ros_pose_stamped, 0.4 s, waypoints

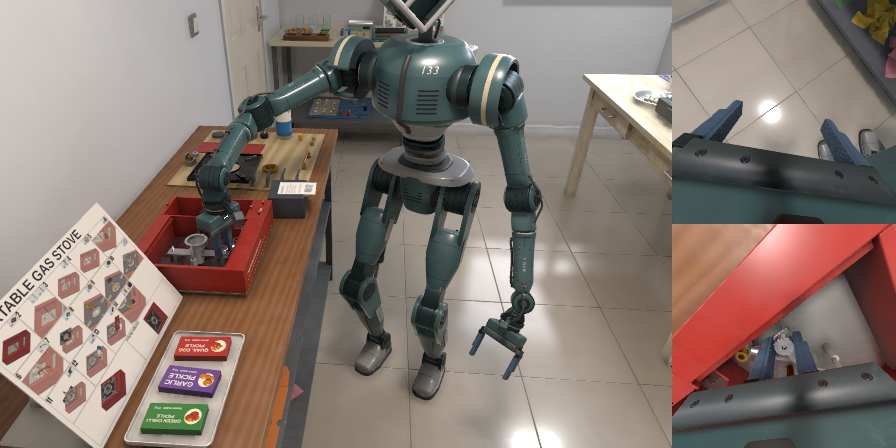R 594 -274 858, 0 -1 -100, 100 4 0, 25. L 224 370 468, 51 -17 -84, -35 -94 -2, 110. Base. Camera 1351 566 1618, -71 -46 -53, -54 84 -1
right_pose: {position: {x: 0.5936, y: -0.2736, z: 0.8578}, orientation: {x: 0.694, y: 0.720, z: -0.002, w: 0.005}}
right_gripper: {position: 0.0250}
left_pose: {position: {x: 0.2237, y: 0.3701, z: 0.4681}, orientation: {x: 0.945, y: -0.171, z: 0.277, w: 0.038}}
left_gripper: {position: 0.1100}
base: {forward: 0.0000, left: 0.0000, turn_left: 0.000}

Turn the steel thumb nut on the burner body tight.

right_pose: {position: {x: 0.5950, y: -0.2734, z: 0.8569}, orientation: {x: 0.926, y: 0.377, z: -0.001, w: 0.004}}
right_gripper: {position: 0.0002}
left_pose: {position: {x: 0.2236, y: 0.3703, z: 0.4681}, orientation: {x: 0.945, y: -0.172, z: 0.276, w: 0.038}}
base: {forward: 0.0001, left: 0.0000, turn_left: 0.000}
